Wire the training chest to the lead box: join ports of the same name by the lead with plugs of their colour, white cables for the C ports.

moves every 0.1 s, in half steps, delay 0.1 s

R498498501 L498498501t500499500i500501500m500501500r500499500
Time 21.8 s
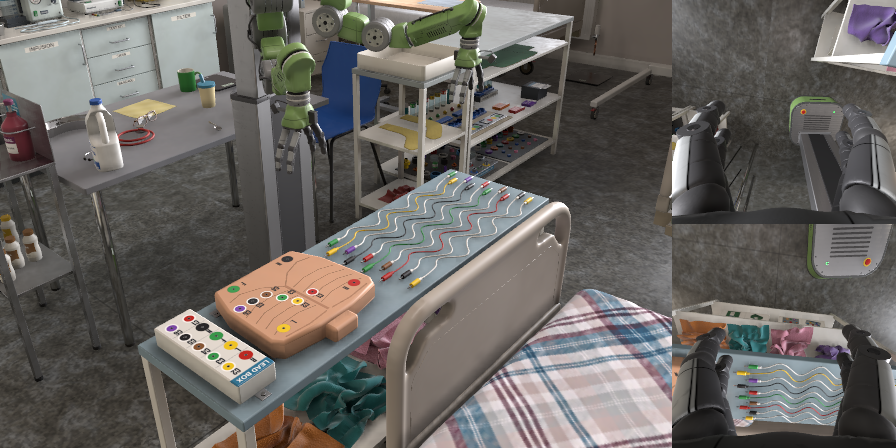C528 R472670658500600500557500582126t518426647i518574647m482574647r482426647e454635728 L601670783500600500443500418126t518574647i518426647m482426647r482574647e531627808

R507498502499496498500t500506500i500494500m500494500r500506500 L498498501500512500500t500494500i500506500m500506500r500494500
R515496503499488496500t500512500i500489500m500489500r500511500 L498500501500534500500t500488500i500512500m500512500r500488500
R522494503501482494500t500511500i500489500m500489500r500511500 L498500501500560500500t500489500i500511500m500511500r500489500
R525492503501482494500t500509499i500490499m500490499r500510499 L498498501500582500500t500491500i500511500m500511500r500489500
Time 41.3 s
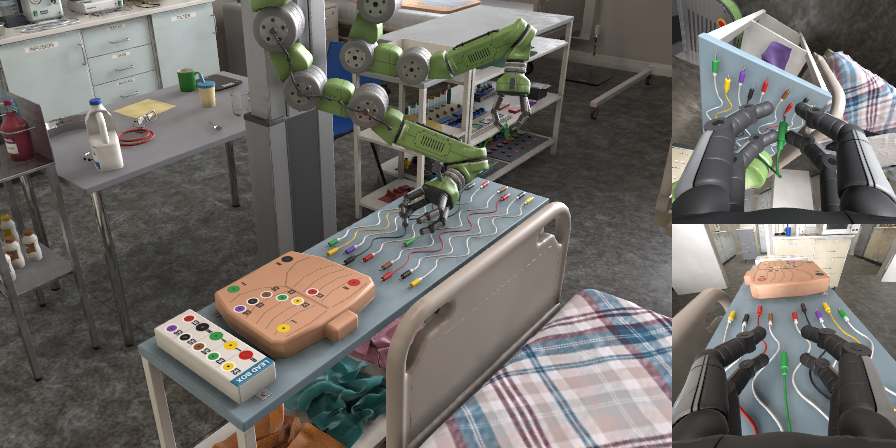C528 R541697616433534434429500571038t518473647i518527647m482527647r482473647e516640670 L617670701489594467595500469023t518519647i518480647m482486646r482509644e553635744

hold
hold
hold
hold
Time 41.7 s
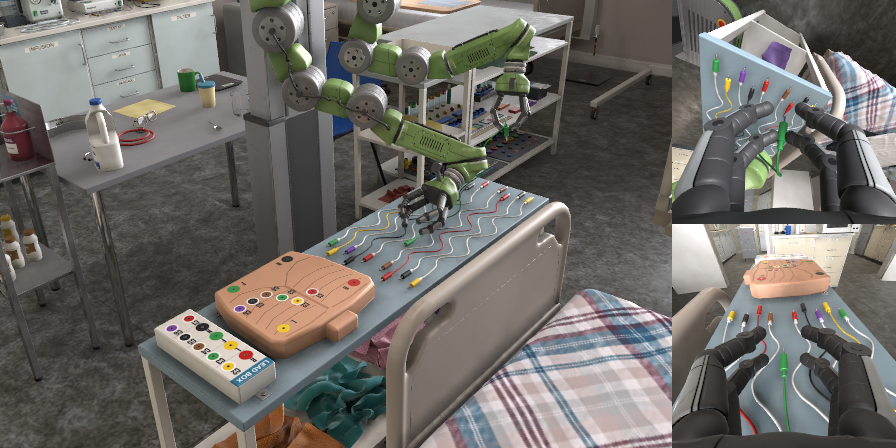C528 R541697616433534434429500571038t518473647i518527647m482527647r482473647e515640670 L616670701489594468595500469023t518519647i518480647m482486646r482509644e553635744

hold
R494510492t500506500i500494500m500494500r500506500
R491520484500498500500t500510500
R491524484t500505500i500494500m500494500r500506500
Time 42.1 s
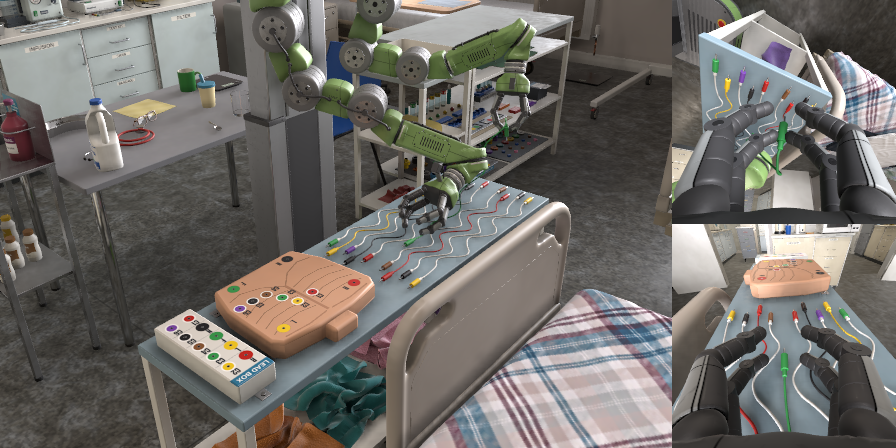C528 R541698615433534434430500571035t518474647i518526647m482526647r482474647e515641669 L616670701489594468595500469023t518519647i518480647m482486646r482509644e553635744

R494524489t500505500i500494500m500494500r500506500
R496520495t500505499i500493498m500493498r500507498
R497518500t500516494i500479491m500479491r500521491
R498512501t500504499i500494498m500494498r500506498e496516501
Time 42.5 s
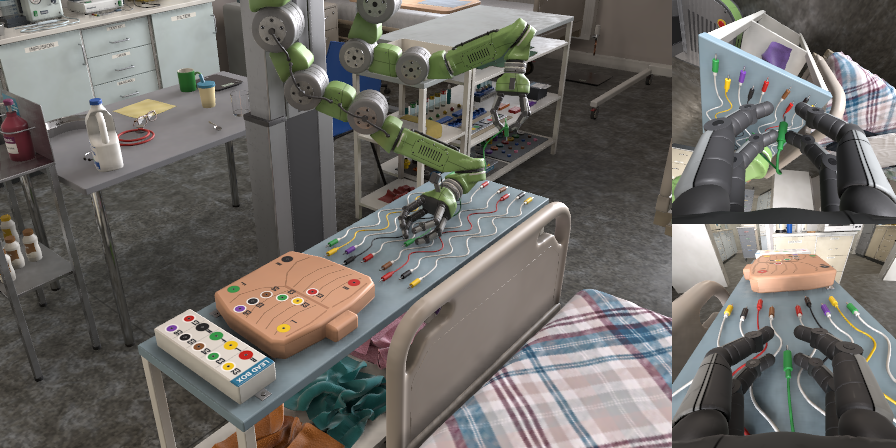C528 R540704613434534433429500570019t518483647i518518647m482518647r482482647e516644668 L616670701489594468595500469023t518519647i518480647m482486646r482509644e553635744

R498506501t500496501i500504502m500504502r500496502
R496504501t500492503m500507503r500493503
Rm500506503r500494503
Rr500498501
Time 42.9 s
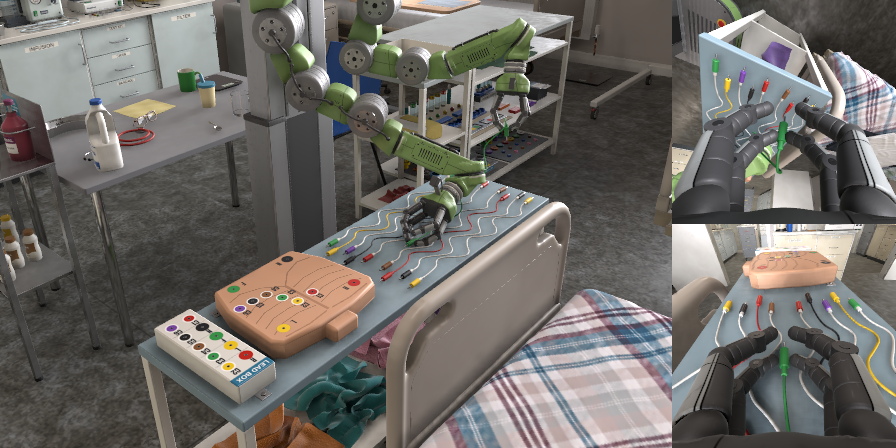C528 R540705613434534433429500570014t518484646i518515646m482515646r482484646e515646668 L616670701489594468595500469023t518519647i518480647m482486646r482509644e553636743

Rm500504502
Rt500497501i500502501m500499500r500501500
Rt500497500i500504500m500485494r500521490
Ri500503500m500501499r500522490
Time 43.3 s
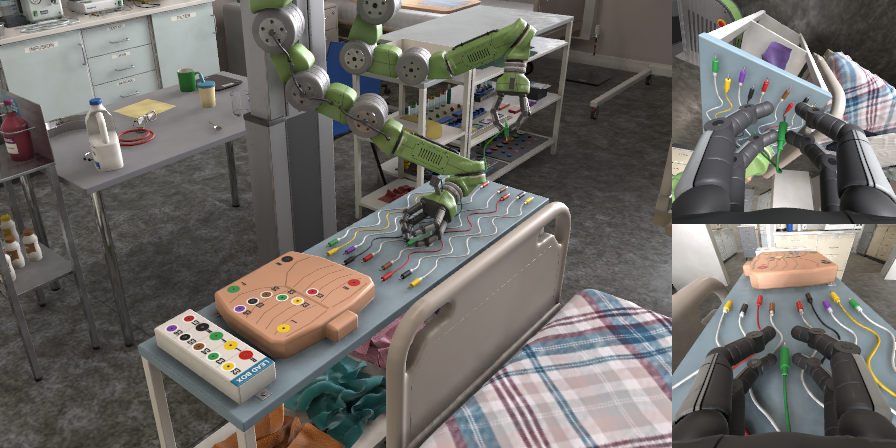C528 R540705613434534433429500570018t518482647i518517647m482516647r482484647e515646668 L616670701489594468595500469023t518519647i518480647m482486646r482509644e553636743

Rm500502501r500521489
Rm500481491r500520488
Rm500475489r500520487
Rr500519486
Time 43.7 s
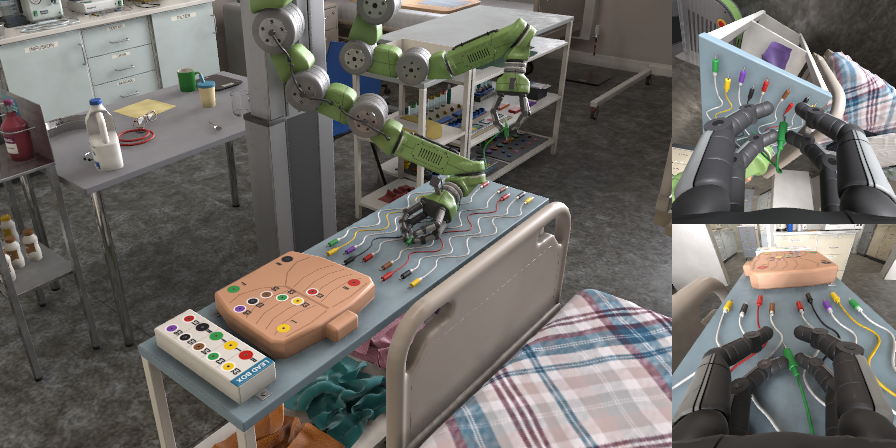C528 R540705613434534433429500570022t518481646i518519646m482520647r482498640e515646668 L616670701489594468595500469023t518519647i518480647m482486646r482509644e553636743

hold
hold
Rr500519487
hold
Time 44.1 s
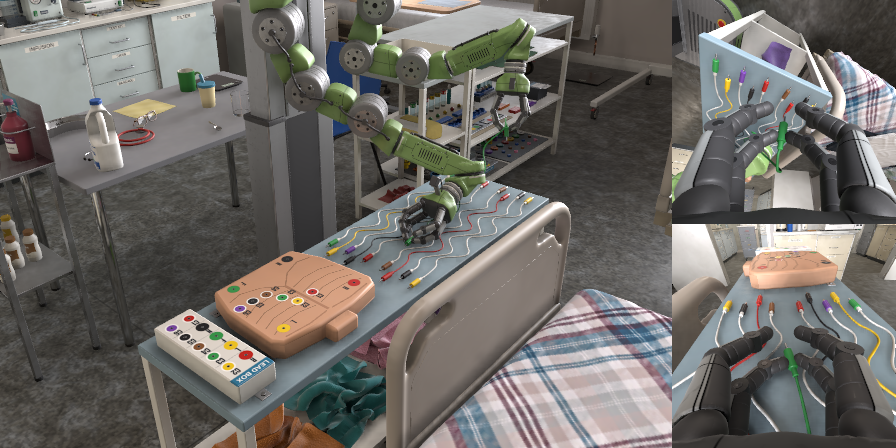C528 R540705613434534433429500570022t518481646i518519646m482519647r482498640e515646668 L616670701489594468595500469023t518519647i518480647m482486646r482509644e553636743

hold
Rm500484494r500510494
Rt500494500i500506500m500507500r500471508
Rt500492500i500508500m500510499r500464507
Rm500512500r500463506
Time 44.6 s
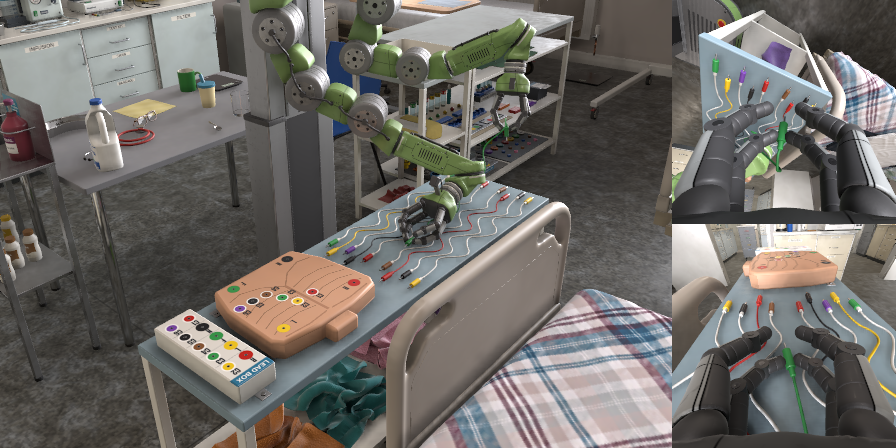C528 R540705613434534433429500570028t518478646i518522646m482519646r482487644e515646668 L616670701489594468595500469023t518519647i518480647m482486646r482509644e553636743

Rm500511500r500487501
Rm500507500
Rr500502500
Rr500504500
